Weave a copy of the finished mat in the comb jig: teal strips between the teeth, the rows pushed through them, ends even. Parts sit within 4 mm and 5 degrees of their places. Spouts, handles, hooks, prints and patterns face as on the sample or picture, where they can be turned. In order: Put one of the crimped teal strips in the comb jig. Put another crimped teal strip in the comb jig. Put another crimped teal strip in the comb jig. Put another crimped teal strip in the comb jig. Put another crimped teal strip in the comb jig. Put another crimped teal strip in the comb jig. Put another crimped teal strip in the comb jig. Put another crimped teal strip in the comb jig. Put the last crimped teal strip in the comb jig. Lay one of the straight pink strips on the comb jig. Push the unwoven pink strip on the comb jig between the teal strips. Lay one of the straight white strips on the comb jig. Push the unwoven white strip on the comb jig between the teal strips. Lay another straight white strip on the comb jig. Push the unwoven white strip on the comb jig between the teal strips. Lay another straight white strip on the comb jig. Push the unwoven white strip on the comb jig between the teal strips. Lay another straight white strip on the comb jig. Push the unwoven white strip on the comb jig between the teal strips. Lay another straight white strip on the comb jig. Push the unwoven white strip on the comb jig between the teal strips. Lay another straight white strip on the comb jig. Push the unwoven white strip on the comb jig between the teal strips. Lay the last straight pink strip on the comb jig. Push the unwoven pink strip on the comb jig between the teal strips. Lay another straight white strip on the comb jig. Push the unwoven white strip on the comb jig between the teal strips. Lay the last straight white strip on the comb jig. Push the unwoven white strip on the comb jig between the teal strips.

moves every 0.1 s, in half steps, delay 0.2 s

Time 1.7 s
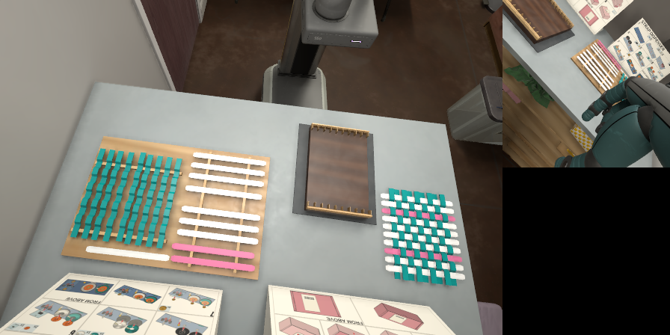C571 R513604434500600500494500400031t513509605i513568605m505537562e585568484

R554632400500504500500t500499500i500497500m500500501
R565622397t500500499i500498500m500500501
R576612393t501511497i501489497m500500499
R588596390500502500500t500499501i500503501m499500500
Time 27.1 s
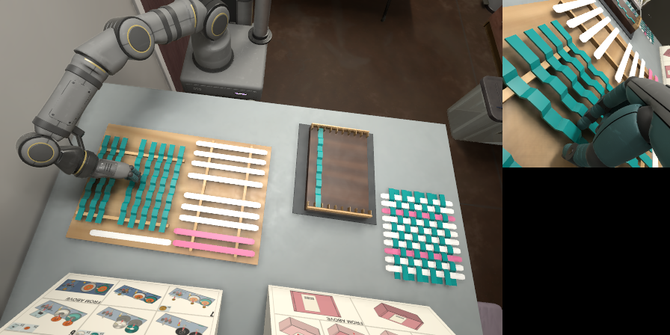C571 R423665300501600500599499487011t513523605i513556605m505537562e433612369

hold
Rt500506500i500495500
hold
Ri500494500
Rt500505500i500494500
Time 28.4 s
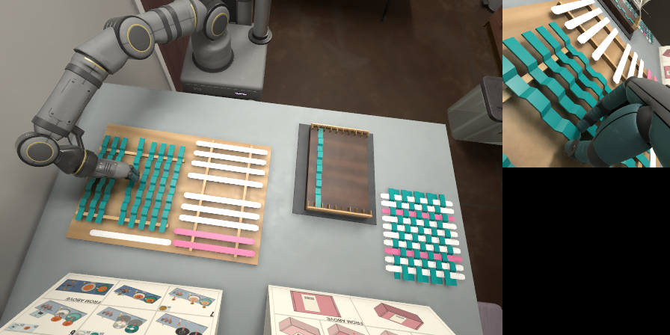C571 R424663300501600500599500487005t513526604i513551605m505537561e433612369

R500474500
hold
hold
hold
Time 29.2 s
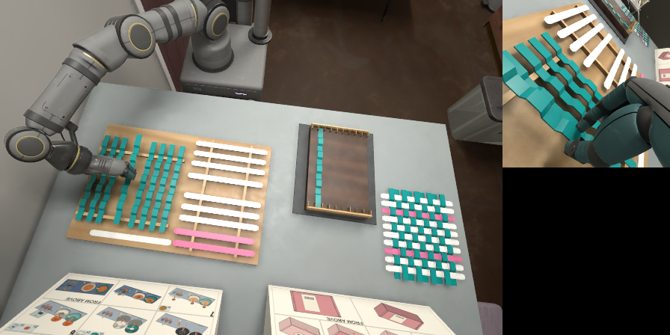C571 R424658300501600500599499487005t513526604i513551605m506537561e434611368

R573456506
R615460510
R645470514
R665482517500502500500
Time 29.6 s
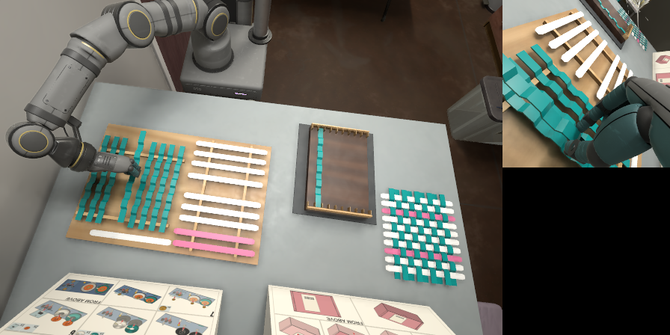C571 R428654300500600500599500487005t513526604i513551605m506537561e435605371

R675492517
R679498518
R679500518
R679500518
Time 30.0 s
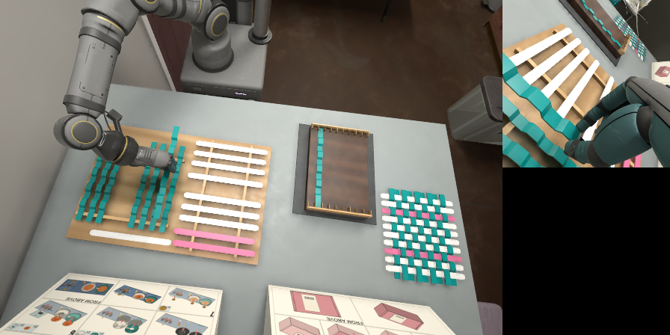C571 R455650302500600500599500486005t513526604i513551605m506537561e442590378

R677498518
R678498516
R678498516
R678500516
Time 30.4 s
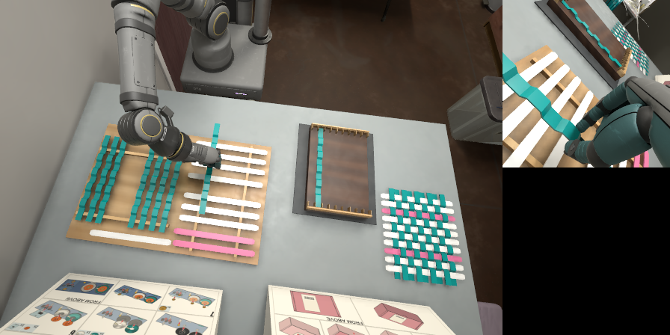C571 R483650305500600500599500486005t513526604i513551605m506537561e451582381

R678500516500502500500
R677500518
R678498516
R676502515
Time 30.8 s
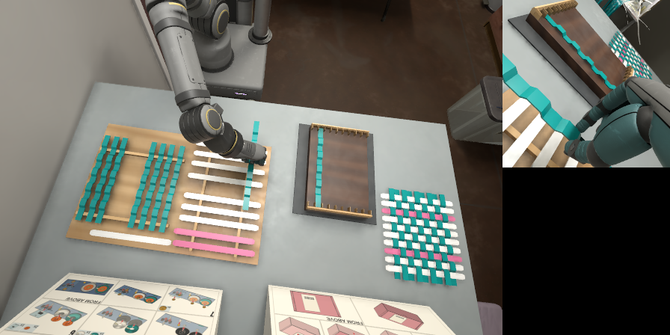C571 R507650308500600500599500486005t513526604i513551605m506537561e460580380

R672508514
R657518515
R635526513
R595532509
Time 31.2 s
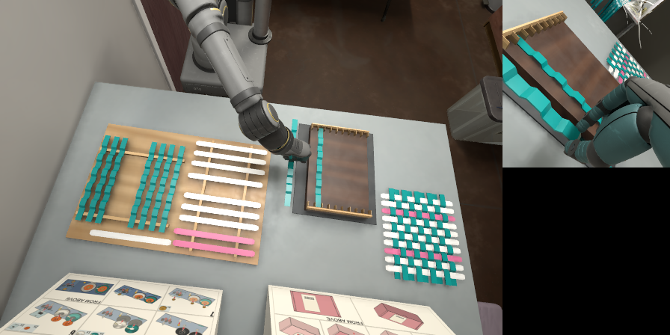C571 R538651311500600501599501485005t513526604i513551605m506537561e470582376

R558532506
R526524502
hold
hold
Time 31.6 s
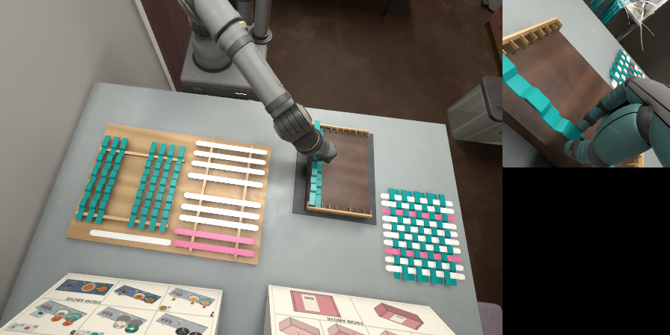C571 R553655312500600500599500485005t513526604i513551605m506537561e478586371

hold
hold
hold
hold
hold
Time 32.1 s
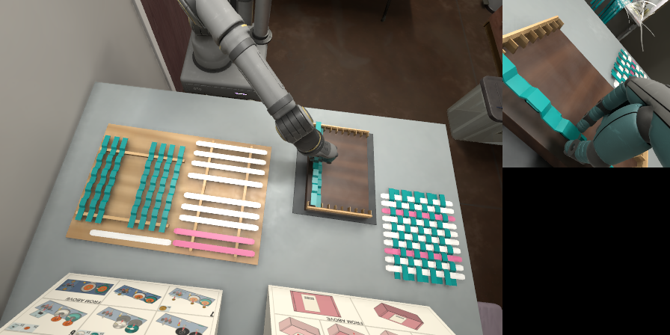C571 R554657313500600500599500485005t513526604i513551605m506537561e479586371

R496498499
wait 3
R496506501
R496512501
R496518501498502500500
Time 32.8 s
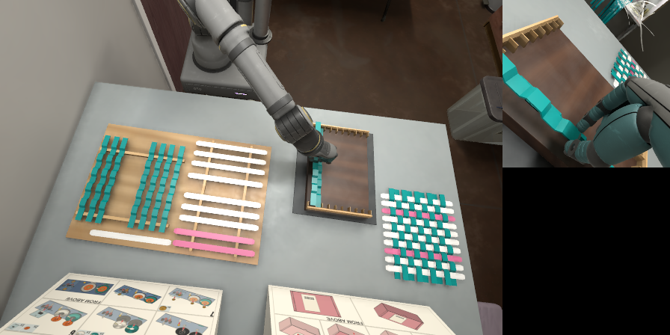C571 R553657312500600500599500485005t513526604i513551605m506537561e479586371

R496520499
R496522499
R498520500500500500500
R498514500
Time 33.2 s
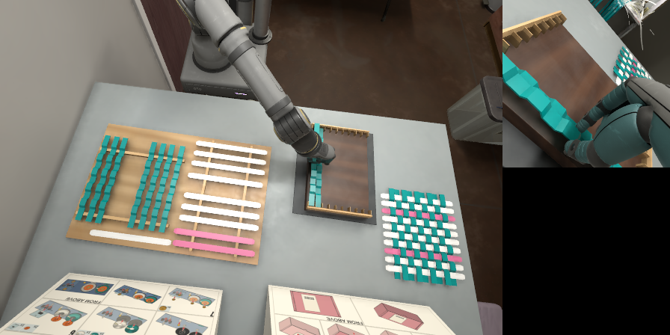C571 R553659312500600499599500485005t513526604i513551605m506537561e479587370

hold
hold
hold
Rt500501500i500499500
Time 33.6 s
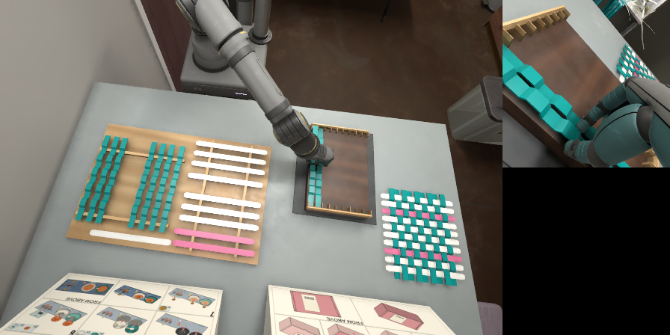C571 R553662312500600500599500485005t513526604i513551605m506537561e479587369

Rt500501500i500500501
Rt500499500i500501500
Rt500498500i500502500
Rt500497500i500503500
Rt500497500i499504500
hold
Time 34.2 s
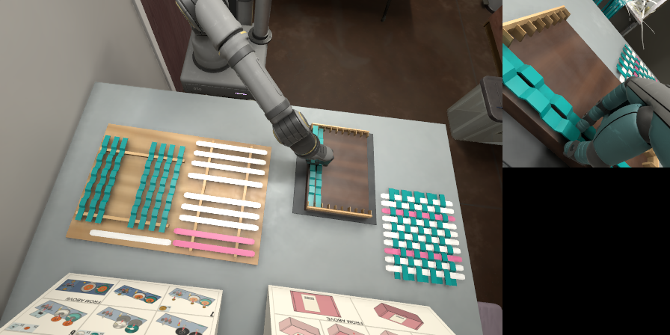C571 R553662312500600500599500485007t512525605i513552605m505537561e479587369

Ri499504500
hold
R498500500i499504500
R498494500
R498482500
R490470499i500503500
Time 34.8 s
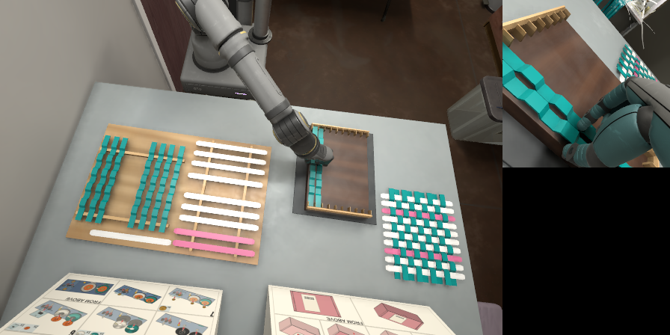C571 R553662312500600500599500485011t512523605i513554605m505537561e479587369

R476458498i501500500m500500501
R446456495i500499500
R408462489i500498500
R371472486m500500501
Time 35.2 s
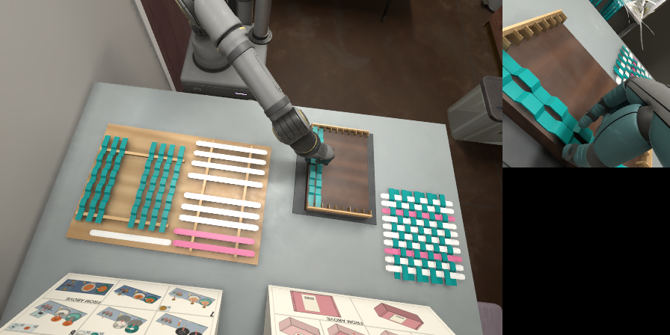C571 R552659312500600500599500485012t512522605i512558605m505537561e478586371

R345484484
R331490482
R325496481502498500500
R323498482
